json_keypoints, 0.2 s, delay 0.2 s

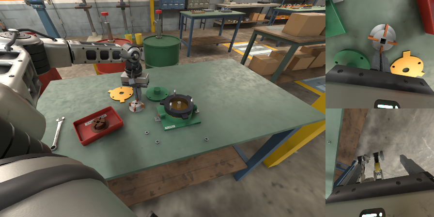R 341 -215 1067, 0 0 -100, 0 -100 0, 110. L 455 423 882, 0 -1 -100, -43 90 0, 4. Base. Head 34 43. Camera 109 46 1271, 61 41 -68, 56 -83 0
{"right": {"points": [341.5, -214.9, 1187.0, 341.5, -149.8, 1067.1, 341.4, -279.8, 1067.0]}, "left": {"points": [455.3, 424.0, 1001.9, 450.2, 434.2, 881.9, 460.4, 412.7, 882.0]}, "base": [0.0, 0.0, 0.000], "head": [0.595, 0.750]}

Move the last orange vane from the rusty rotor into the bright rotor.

{"left": {"points": [454.4, 423.7, 991.9, 450.3, 432.0, 871.9, 458.8, 413.9, 872.0]}}
